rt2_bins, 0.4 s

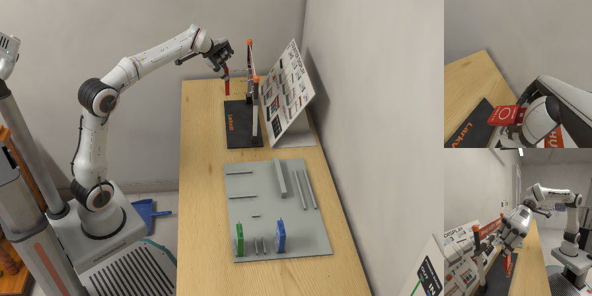R 751 136 217, 41 -27 -87, 56 83 1, 33, tips 21 30 176, 21 104 178, 9 64 89, -15 61 79, -31 59 72. Base. Camera -112 -1056 1168, 42 60 -68, 80 -60 -3

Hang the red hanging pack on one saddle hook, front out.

0 134 123 127 128 128 130 222 128 128 128 128 128 128 128 128 128 128 128 128 128 128 128 128 128 128
